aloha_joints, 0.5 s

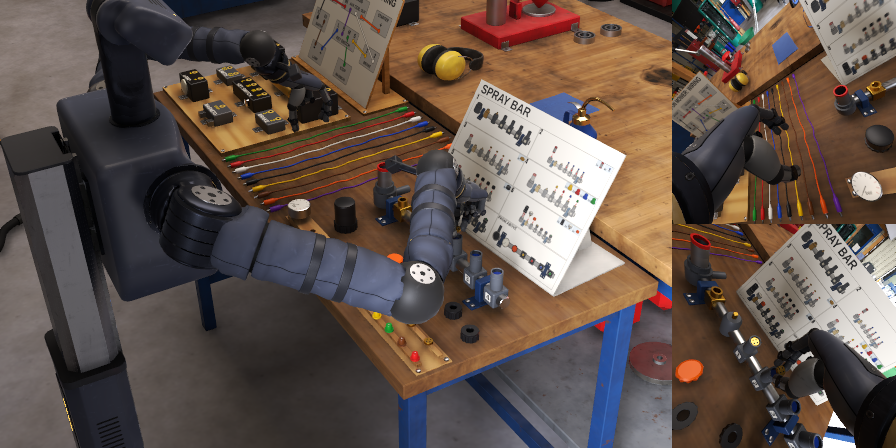R joints 65 33 -68 93 52 -62 28, 616 -80 973, 4 2 -100, 86 50 5, 10, tips 15 32 124, 24 57 126, 6 59 125, -10 41 62, -22 40 56. L joints 92 76 -89 124 59 -73 63, 496 327 1062, 0 0 -100, -98 -18 0, 60, tips 15 -9 124, 24 -84 125, 6 -85 126, -10 -40 66, -21 -39 60. Torso joints 742. Base. Camera -232 -1348 1985, 35 76 -55, 89 -45 -5
[1.599, 1.328, -1.554, 2.168, 1.033, -1.279, 1.101, 0.63, 0.015, -0.009, 0.124, 0.024, -0.084, 0.125, 0.006, -0.085, 0.126, -0.010, -0.040, 0.066, -0.021, -0.039, 0.060, 1.132, 0.580, -1.196, 1.630, 0.906, -1.083, 0.484, 0.11, 0.015, 0.032, 0.124, 0.024, 0.057, 0.126, 0.006, 0.059, 0.125, -0.010, 0.041, 0.062, -0.022, 0.040, 0.056, 0.742, 0.000, 0.000, 0.000]

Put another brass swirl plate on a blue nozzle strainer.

[1.600, 1.327, -1.554, 2.168, 1.034, -1.279, 1.101, 0.63, 0.015, -0.009, 0.124, 0.024, -0.084, 0.125, 0.006, -0.085, 0.125, -0.010, -0.040, 0.066, -0.022, -0.039, 0.059, 1.128, 0.584, -1.224, 1.621, 0.898, -1.051, 0.495, 0.08, 0.015, 0.033, 0.124, 0.024, 0.056, 0.126, 0.006, 0.058, 0.125, -0.010, 0.041, 0.063, -0.021, 0.040, 0.056, 0.742, 0.000, 0.000, 0.000]
